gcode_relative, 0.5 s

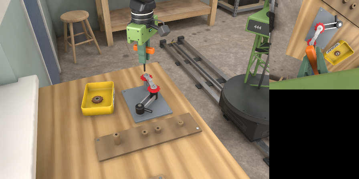R 927 -79 126, 0 0 -100, 94 35 0, 14. Camera 1354 425 517, -48 -64 -60, -77 64 -7

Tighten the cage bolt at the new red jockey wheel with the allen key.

G91 G1 X-8.6 Y-5.1 Z-0.6 A0.3 B0.3 C31.0 S0.0
